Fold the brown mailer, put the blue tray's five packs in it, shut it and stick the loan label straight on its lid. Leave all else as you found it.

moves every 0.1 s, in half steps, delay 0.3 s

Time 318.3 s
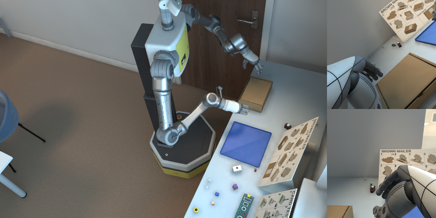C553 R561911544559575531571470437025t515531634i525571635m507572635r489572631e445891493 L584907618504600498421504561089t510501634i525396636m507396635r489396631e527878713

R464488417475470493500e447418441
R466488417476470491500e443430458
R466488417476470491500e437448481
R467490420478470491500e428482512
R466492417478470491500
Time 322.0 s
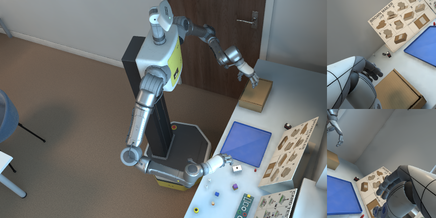C553 R522903447552582524574443534025t515530634i525571635m507571635r488571631e399869453 L571907589503600498421504561089t510501634i525396636m507396635r489396631e515877687

B492434501
B492431501
B492429501
B492427501
B491426500
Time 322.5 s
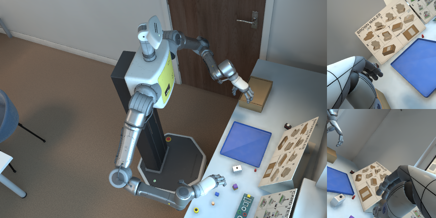C553 R509903417552582524574442534025t515530634i525571635m507571635r488571631e387869424 L558907559503600498421504561089t510501634i525396636m507396635r489396631e503877658

B491425500
B491425501
L498498501 B492425501
B492425501
B492425501
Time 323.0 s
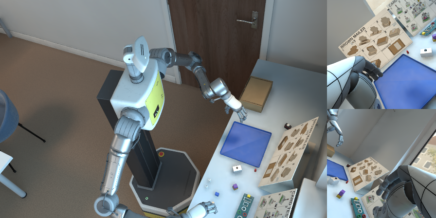C553 R494903382552582524574442534025t515530634i525571635m507571635r488571631e372869389 L543907524503600498421504561089t510501634i525396636m507396635r489396631e488877623

B491427501
B491429500
B492431500
B493433501
B493436501
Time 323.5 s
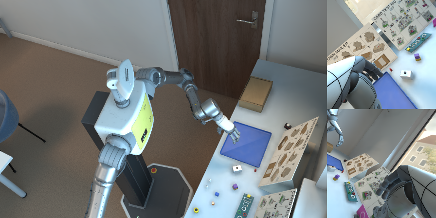C553 R478903343552582525574442534025t515530634i525571635m507571635r488571631e355869346 L527907485503600498420504561089t510501634i525396636m507396635r489396631e469877581

B493439501
B493442500
B494446500
B494449500
B495454501
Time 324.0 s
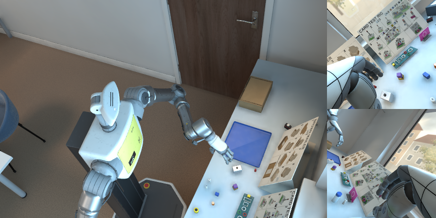C553 R468903316552582525574442535025t515530634i525571635m507571635r488571631e345869321 L515907458503600498420504560089t510501634i525396636m507396635r489396631e459877556

B495459501
B496464501
B496469500
B497474500
B498479500
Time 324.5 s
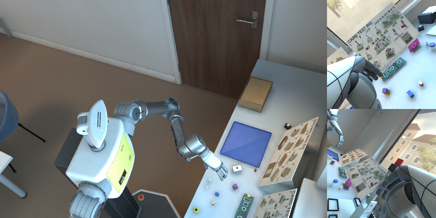C553 R458903294552582525574442535025t515530634i525571635m507571635r488571631e335869298 L506907436503600498420504560089t510501634i525396636m507396635r489396631e449877533

B498484500
B499490500
hold
hold
hold
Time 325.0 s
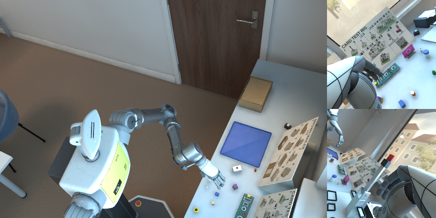C553 R454903283552582525574442535025t515530634i525571635m507571635r488571631e330869286 L501907425503600498420504560089t510501634i525396636m507396635r489396631e444877521

R519522493505500491500
R537550482508500481500
R547564481511502476500
R547564481511502476500
R547562482509502476500
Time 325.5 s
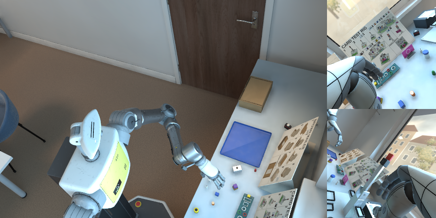C553 R456906282555579527571439534025t515530634i525571635m507571635r488571631e332871286 L501907426503600498420504560089t510501634i525396636m507396635r489396631e444877520

R548562485509502478500
R551560490509502478500
R554558499509502478500
R557554512511502478500
R555548520510502480500
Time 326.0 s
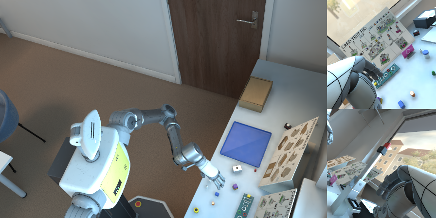C553 R470922277571562533556421526025t515530634i525571635m507571635r488571631e353889298 L501907425503600498420504560089t510501634i525396636m507396635r489396631e444877520

R535528516
hold
hold
R496498501498500499500
hold
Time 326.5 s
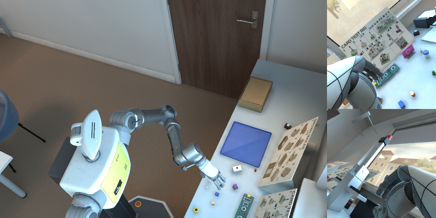C553 R482933280580547537543412519025t515530634i525571635m507571635r488571631e377894305 L502907425503600498420504560089t510501634i525396636m507396635r489396631e443877520

R500498500500500500500
R505498504
R527500514
R551504525
R552504523
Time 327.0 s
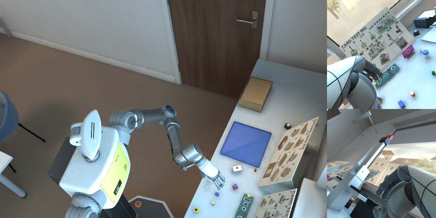C553 R482932280580547536543412520025t515530634i525571635m507571635r488571631e377894305 L501907425503600498420504560089t510501634i525396636m507396635r489396631e443877520

R535500516
R514498508
hold
hold
Rt500502500i500498500m500499500r500499500
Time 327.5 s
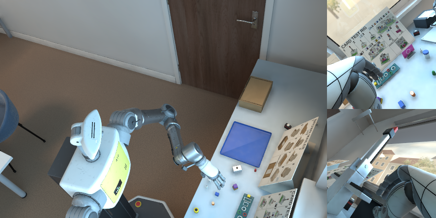C553 R492933285580547536543412520025t515530634i525571635m507571635r488571631e386893306 L502907425503600498420504560089t510501634i525396636m507396635r489396631e443877520

Rt501505500i500495500m500495500r500496500
Rt501505500i500495500
Rt501505500i500495500m500495500r500496500
Rt501504500i500495500m500495500r500496500
Rt501504500i500495500m500495500r500496500
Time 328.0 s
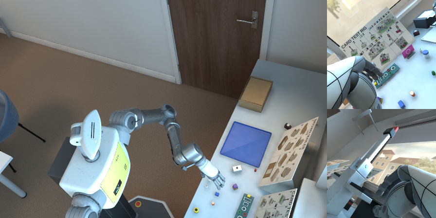C553 R492933285580547536543412520018t516533634i525568636m507568635r488569631e386893307 L501907425503600498420504560089t510501634i525396636m507396635r489396631e443877520

Rt501504500i500494500m500495500r500496500
Rt501504500i500494500m500495500r500496500
Rt501504500i500494500m500495500r500496500
Rt501504500m500495500r500495500
Rt501508497i499494497m500498498r500494500
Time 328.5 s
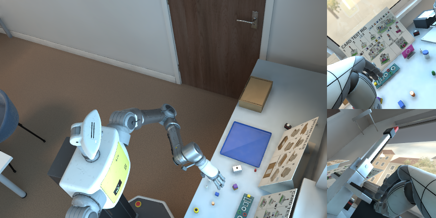C553 R492933285580547536543412520004t517540634i525560636m507560635r488563631e386893307 L501907425503600498420504560089t510501634i525396636m507396635r489396631e443877520

Rt503524489i497486493m499493495r500493500
Rt505538479i495479488m499489493r501494498
Rt506541476i494476487m499488494r501493497
R498498501t505539477r500492496
R490490505t505538478r500493497
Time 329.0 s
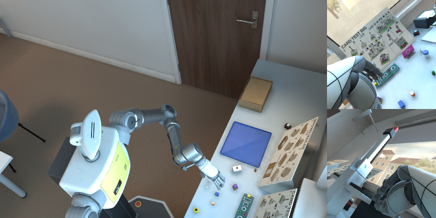C553 R493933285580547536543412520000t517543634i525557635m506558635r488556632e386893307 L501907425503600498420504560089t510501634i525396636m507396635r489396631e443877520

R483478508t505538478
R476468503t505538478i494476487
R474460495t504537478
R473452484t504536479
R470446473t504535480i494476487e465494485
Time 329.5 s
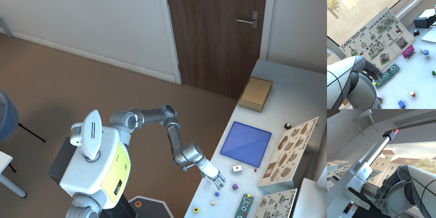C553 R491930285580547536543412520000t518546633i525556635m506556634r489554631e383894307 L502907425503600498420504560089t510501634i525396636m507396635r489396631e443877520

R466436465t503532482i494477488m499491495r500497499
R466432465t503533481
R475452478t502529484i495479489m500492496
R490480493t503533482i494477488m500491495
Rt502529485i495479489m500492496
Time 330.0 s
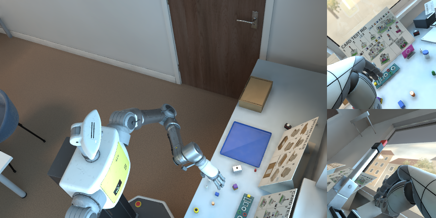C553 R484917279580548536543412520000t518547632i526556635m506555634r489552630e371893304 L501907425503600498420504560089t510501634i525396636m507396635r489396631e443877520

Rt501523489i496481491m499494497r500499500
R498494501502500499500t501522490
R486464498509502498500t501522489
R471434498515504500500t500523489r500498499
R454428507517504499500t500523489i495482491
